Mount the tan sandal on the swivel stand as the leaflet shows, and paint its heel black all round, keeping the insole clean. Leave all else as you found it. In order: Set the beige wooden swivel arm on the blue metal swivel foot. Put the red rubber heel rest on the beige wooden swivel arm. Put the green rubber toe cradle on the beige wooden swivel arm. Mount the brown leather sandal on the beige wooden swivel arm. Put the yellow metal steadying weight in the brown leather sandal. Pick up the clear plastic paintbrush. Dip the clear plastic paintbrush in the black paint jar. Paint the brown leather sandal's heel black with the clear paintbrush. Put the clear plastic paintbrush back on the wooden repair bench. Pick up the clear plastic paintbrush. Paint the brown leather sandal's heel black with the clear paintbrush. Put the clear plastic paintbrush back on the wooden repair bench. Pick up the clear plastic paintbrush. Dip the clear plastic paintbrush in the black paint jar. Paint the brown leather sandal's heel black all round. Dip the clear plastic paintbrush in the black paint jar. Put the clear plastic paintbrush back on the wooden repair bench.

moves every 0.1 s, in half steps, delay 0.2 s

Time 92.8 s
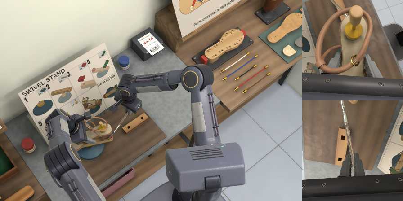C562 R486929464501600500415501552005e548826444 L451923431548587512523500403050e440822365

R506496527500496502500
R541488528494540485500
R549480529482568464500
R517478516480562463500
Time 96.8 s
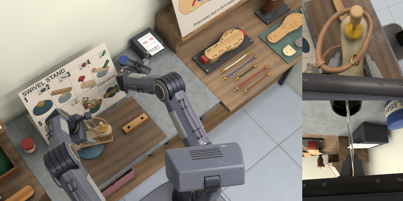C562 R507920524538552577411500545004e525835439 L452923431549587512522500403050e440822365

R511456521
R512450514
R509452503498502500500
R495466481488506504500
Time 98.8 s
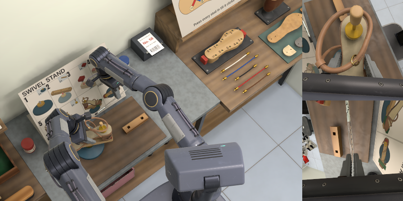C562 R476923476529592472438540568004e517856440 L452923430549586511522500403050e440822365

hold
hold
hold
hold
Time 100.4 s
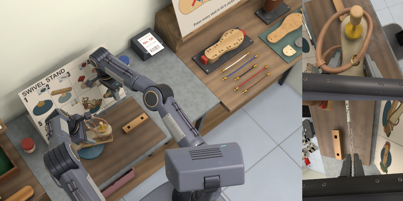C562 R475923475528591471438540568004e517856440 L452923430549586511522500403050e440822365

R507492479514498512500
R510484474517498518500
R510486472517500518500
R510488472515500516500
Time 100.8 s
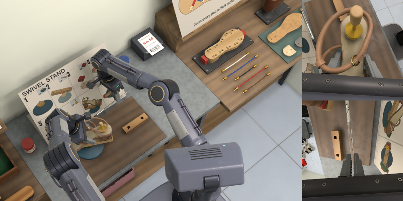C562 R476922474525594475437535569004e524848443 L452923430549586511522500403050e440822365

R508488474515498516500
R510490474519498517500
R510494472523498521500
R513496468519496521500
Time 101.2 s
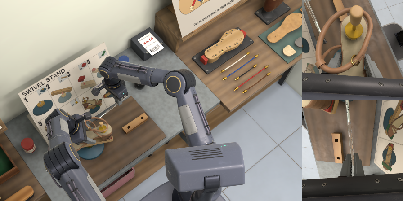C562 R478920469514598486433520572004e536833443 L452923430549586511522500403050e440822365

R525498466510498513500
R528498473
R520498487
R518500495
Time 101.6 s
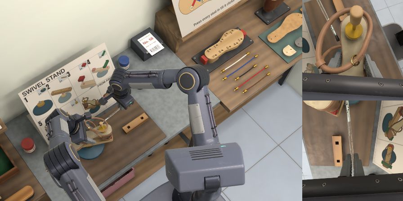C562 R481919462500600501430499572004e546821440 L452923430549587511522500403050e440822365

R518500499
R520500501
R518500499
R523500492498500498500
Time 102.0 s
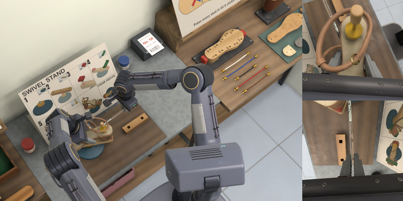C562 R484919461499600501432499573005e548819439 L452923430549586511521501402050e440822365

R533500479498514498500
R544500459500534498500
R555500433500556498500
R539498450498546498500
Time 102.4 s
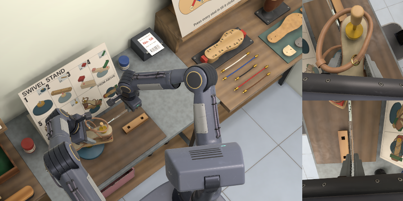C562 R489920460499600501436499577005e551817438 L452923430549586511521500402050e440822365

R496494517498500498500
R472494553498468498500
R487498518498478498500
R512498472500500500500
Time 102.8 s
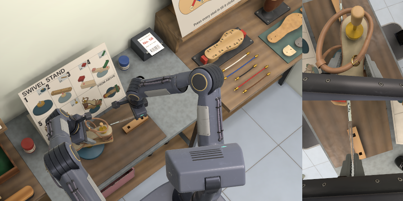C562 R495919455500600501457499590004e553812435 L452923430549587511522500402050e440823365

R524496458502518500500
R527498453500530500500
R528500445498538500500
R527500437498544498500
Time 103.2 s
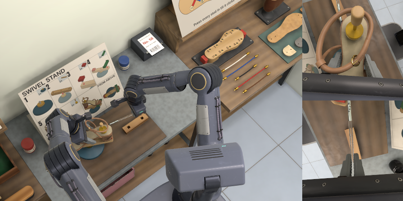C562 R495919454500600501455499589005e554812434 L452923430549587511521500402050e440823365

R522500430498548498500
R515500425498550500500e494476475
R510498420500554500500e490478471
R504498419500554498500e479478469
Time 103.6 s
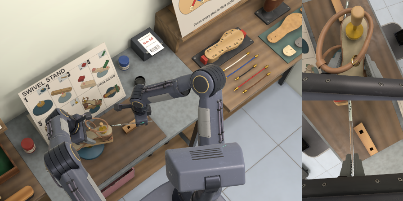C562 R500919443500600501487499599005e554805428 L452923430549587511521500402050e440823365

R492500416498556500500
R481500414498560500500
R471500411498562500500
R459500413498564500500
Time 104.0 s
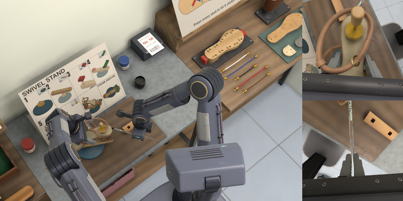C562 R501919427501600501529499596005e550800421 L452923430549587511521500402050e440823365

R445500417498566502500
R458498434500552502500
R500498462500520502500
R526496484498482502500
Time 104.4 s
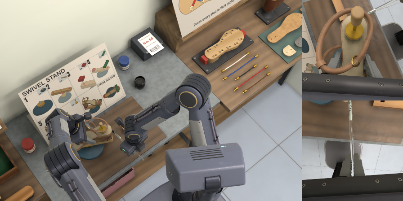C562 R493919411501600500571499570005e539798413 L452923430549587511522500402050e440823365

R515498492498452500500
R491500507500438500500
R480498541502432500500
R486496567500442500500
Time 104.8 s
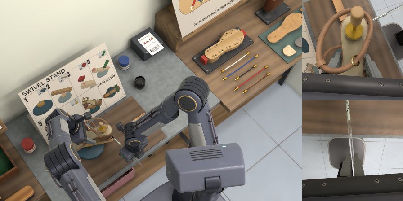C562 R494919405500600499567500574004e539797411 L452923430549587511522500402050e440823365

R503498562500470500500
R512500543
R513498522
R511498508
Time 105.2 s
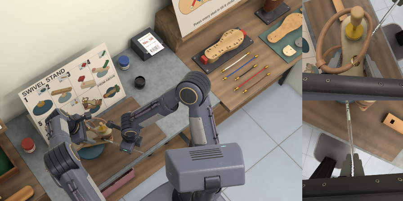C562 R491919415501600499535500594004e542800418 L452923430549586511522500403050e440823365

R515500504
R517500504
R517500504
R515500504
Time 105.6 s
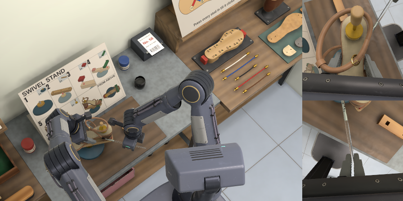C562 R494919419501600500531500595005e544800419 L452923431549586512523500403050e440823365

R517500504
R518500513502500500500
R523498533502482500500
R523500557502464500500
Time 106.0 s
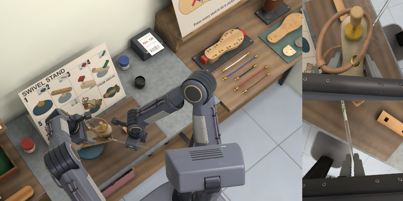C562 R497919419501600500531500595005e546800419 L452923431549586512523500403050e440823365

R520500578500446500500
R512498551500460500500
R504494471502506502500
R496492436504534501500
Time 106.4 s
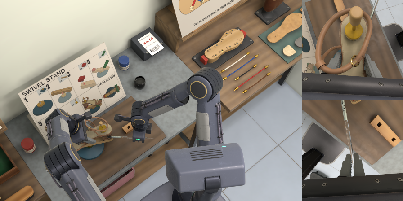C562 R501919429501600499504501600005e552802424 L452923431549586512524500403050e440823365

R496494476502524500500
R500498528500500500500
R505500546498482500500
R503500550500472500500
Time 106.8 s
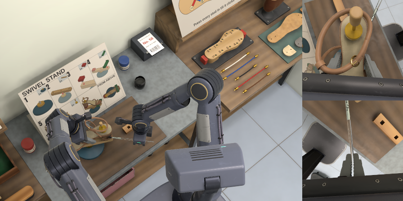C562 R501919425501600501512499599004e551800421 L452923431549586512523501403050e440823365

R502500556502464500500
R498500565502458502500e519526534
R490500570502454502500
R485500573502450500500
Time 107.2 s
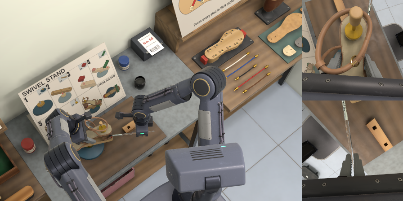C562 R502919435501600500489500599005e554803426 L452923431549587512524500403050e440822365

R476498572502446500500
R466498572502444502500
R456498573502442502500
R446500569500442502500
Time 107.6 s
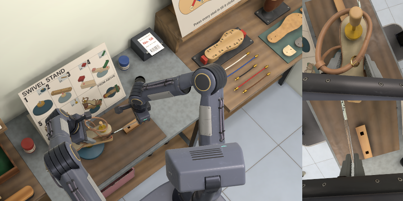C562 R499919449501600500452501588005e556810433 L452923431549587512524500403050e440822365

R437500564500440502500
R427500555502436502500
R412498546501432504500
R431498539501446504500
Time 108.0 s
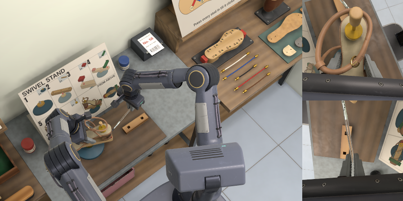C562 R489919463502600500419501558005e552820441 L452923431548587512523500403050e440822365

R486498530500480502500
R530500526497522492500
R550506525488560472500
R533510519480570463500
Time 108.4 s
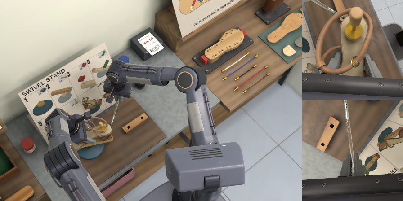C562 R478919472501600500403501525004e544829444 L452923431549587511523500403050e440822365

R499510506481550466500
R473506498482532474500
R463504493485524480500
R465504493485522484500
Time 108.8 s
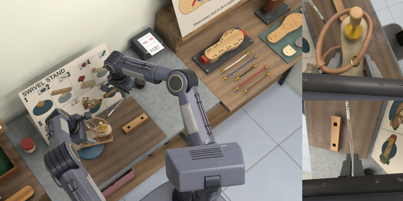C562 R484921477517598487422521558004e535838445 L452923431549587512522500403050e440822365

R477504493490516489500
R489502496495506495500
R499498496500502498500
R501498496
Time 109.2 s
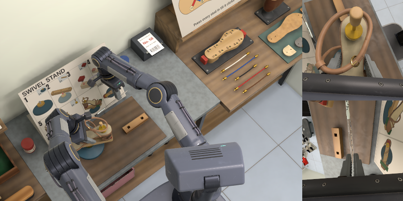C562 R477922476527592471438540568004e519854442 L452923431549586511522500403050e440822365

hold
hold
R503498491507498507500
R507498481514498512500
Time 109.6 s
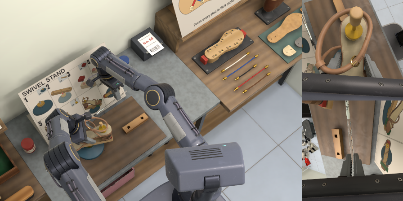C562 R476922476528592471439540568004e518855441 L452923431549587512522500403050e440822365

R512496472517498516500
R510496472517498518500
R508494473517498518500e557444506
R508494474517500516500e549454501
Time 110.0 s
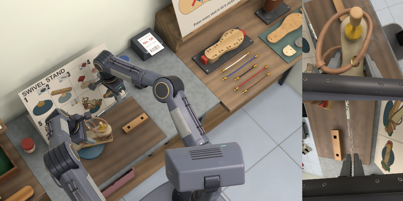C562 R477922473522595478436531570004e527843443 L452923431549587512522500403050e440822365

R510496472519498517500
R510498470522496523500
R515498467519496519500
R527498466510498511500
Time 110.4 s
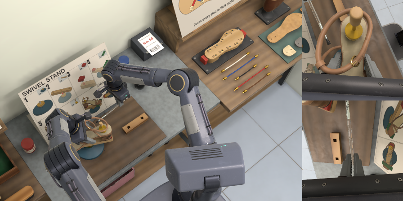C562 R479922467509599492432512572004e539830443 L452923431549587511522500403050e440822365

R528498472
R522498487
R518500495
R518500501
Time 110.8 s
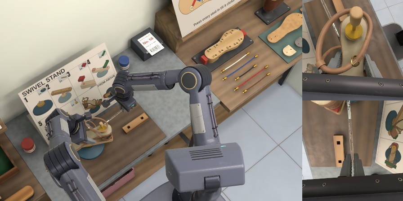C562 R483922461499600502431498573005e547821440 L452923431549586511522501402050e440823365

R520500501
R518500499
R523502491498504498500
R535502479498516498500
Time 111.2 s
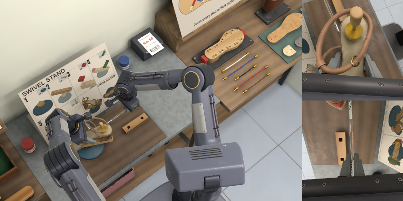C562 R486922462499600501432499573005e549820440 L452923430549586511521500402050e440823365

R548500456498536498500
R556498429498558498500
R534498455498542498500
R488496528498492498500
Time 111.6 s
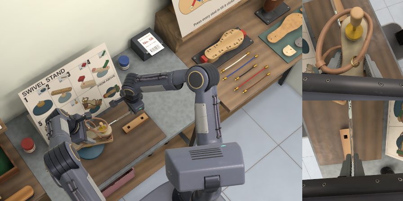C562 R493922458499600501444499583005e553816438 L452923430549587511521500402050e440823365

R470496553498468498500
R492498511500480498500
R515498467502502500500
R526496456502520500500
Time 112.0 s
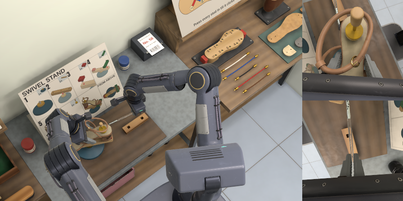C562 R494922459500600500450500587004e553816438 L452923430549586511522500402050e440823365

R527498451498530500500
R528498445498538500500
R527500435498544500500
R522500428498548498500
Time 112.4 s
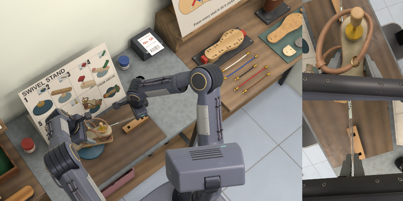C562 R497921452500600501461499592005e554811434 L452923430549586511521500402050e440823365

R514500421498552498500
R508500418498552500500
R501498413498556500500e477478471
R491498410498558500500e467482469
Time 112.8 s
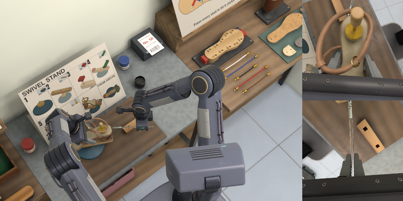C562 R502922439500600501498499600005e553805427 L452923430549587511521500402050e440823365

R479500412498560500500e456484466
R467500412498562500500e448488461
R455500414500564500500e439492457
R441500418500566502500e432496454
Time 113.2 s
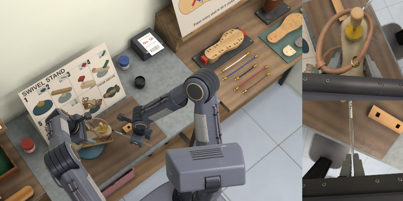C562 R501922424501600501536499593005e546800420 L452923430549587511521500402050e440823365

R460498435498550502500e454494462
R507498465498516502500e495492482
R527498488500478502500
R516498496500450500500
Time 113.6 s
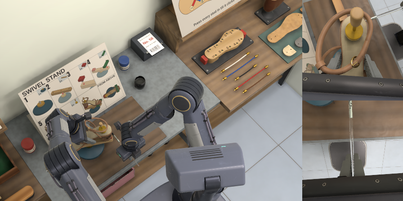C562 R492922406502600500578499563004e534798411 L452923430549586511522500402050e440823365

R492498513500436500500
R481498549500432500500
R490498566500448500500
R505498562500474500500
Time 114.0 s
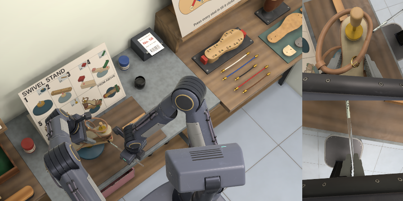C562 R494922406500600500555500584004e537798413 L452923430549586511522500403050e440823365

R514498540
R511498521
R511500508
R513500504
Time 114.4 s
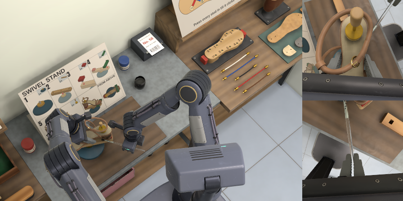C562 R493922418500600499532501595005e542802420 L452923431549586512523500403050e440823365

R517500504
R515500504
R515500504
R517498504
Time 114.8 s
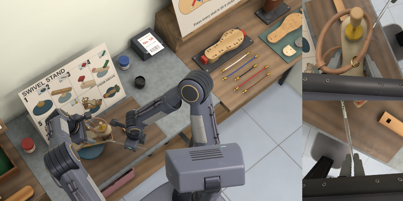C562 R495922419501600499531500595005e544801420 L452923431549586512523500403050e440823365

R521498517502496500500
R524500537502480500500
R521500562500460502500
R516500581500446502500
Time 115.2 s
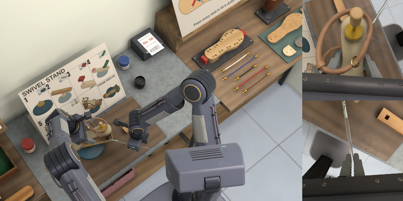C562 R499922420501600500529500596005e546801421 L452923431549586512523500403050e440823365

R511498545502464500500
R502496459502512500500
R498494436504534499500
R497494482502522500500
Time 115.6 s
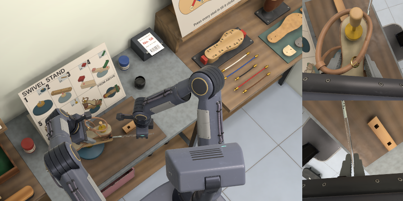C562 R502922432501600499497501600005e553804427 L452923431549587512524500403050e440822365

R501498532500498500500
R505500546498482500500
R504500552500472502500
R503500558502462502500
